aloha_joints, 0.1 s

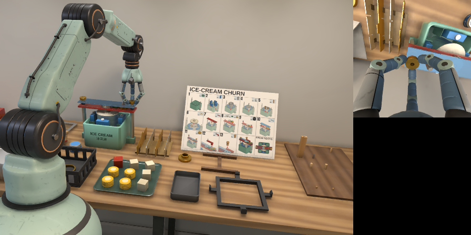R joints 20 34 73 3 65 -84, 545 -198 213, 0 0 -100, 46 89 0, 27, tips 0 -21 147, 19 11 147, -19 11 147. Torso joints 261. Base. Camera -735 -312 679, 92 -6 -39, -5 -100 5
[0.347, 0.596, 1.270, 0.057, 1.139, -1.462, 0.19, 0.000, -0.021, 0.147, 0.019, 0.011, 0.147, -0.019, 0.011, 0.147, 0.261, 0.000, 0.000, 0.000]

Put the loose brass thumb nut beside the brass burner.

[0.346, 0.593, 1.269, 0.054, 1.143, -1.949, 0.07, 0.000, -0.012, 0.143, 0.009, 0.005, 0.142, -0.009, 0.005, 0.142, 0.261, 0.000, 0.000, 0.000]
